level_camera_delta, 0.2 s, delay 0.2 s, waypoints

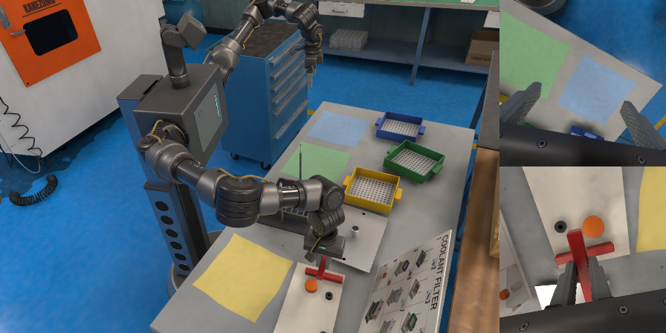R 137 932 633, 0 100 0, -92 0 38, 17. L 207 732 1448, 0 100 0, 26 0 96, 110. Base. Camera 1041, -6 64 77, 100 9 0

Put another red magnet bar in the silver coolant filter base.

R539496642501497500483 L499500500 B500500500
